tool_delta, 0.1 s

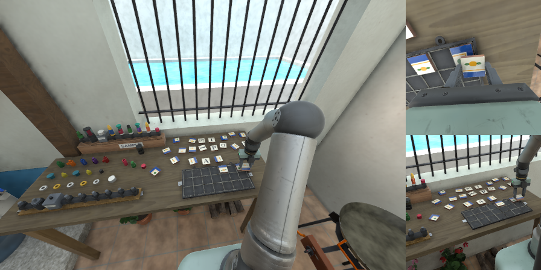R 257 653 520, 0 100 0, 100 0 2, 49. Camera 703, 0 63 78, 100 0 0

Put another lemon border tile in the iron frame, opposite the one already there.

R459454497501499494489
